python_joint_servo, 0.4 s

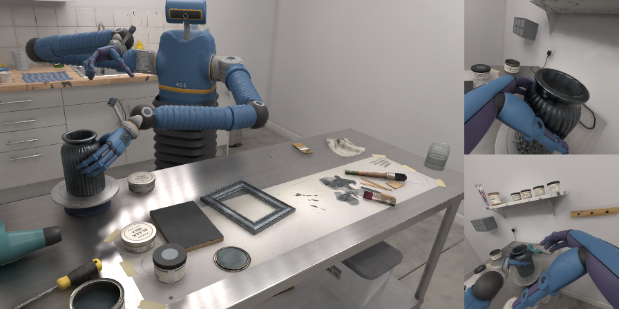R joints 104 41 -80 122 -141 84 -41, 735 -39 362, 61 57 -55, 73 -67 13, 116, tips 15 -27 139, 23 111 142, 6 111 142, -11 111 137. L joints 83 27 -75 77 -143 42 -64, 1027 7 164, 44 -75 -50, -87 -50 -1, 111, tips 14 22 140, 23 -103 142, 6 -104 141, -11 -103 138. Torso joints 340. Camera 1889 616 647, -90 -16 -42, -20 98 6
right.servo_j([1.813, 0.716, -1.392, 2.125, -2.465, 1.472, -0.721])
right.gripper.move(0.116)
right.move_thumb(0.015, -0.027, 0.139)
right.move_index(0.023, 0.111, 0.142)
right.move_middle(0.006, 0.111, 0.142)
right.move_ring(-0.011, 0.111, 0.137)
left.servo_j([1.442, 0.473, -1.303, 1.346, -2.504, 0.735, -1.109])
left.gripper.move(0.111)
left.move_thumb(0.014, 0.022, 0.140)
left.move_index(0.023, -0.103, 0.142)
left.move_middle(0.006, -0.104, 0.141)
left.move_ring(-0.011, -0.103, 0.138)
torso.move(0.340)

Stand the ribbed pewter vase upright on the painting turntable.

right.servo_j([1.814, 0.716, -1.391, 2.126, -2.465, 1.473, -0.720])
left.servo_j([1.444, 0.474, -1.302, 1.347, -2.496, 0.737, -1.111])
left.gripper.move(0.099)
left.move_thumb(0.014, 0.019, 0.142)
left.move_index(0.023, -0.099, 0.143)
left.move_middle(0.006, -0.103, 0.141)
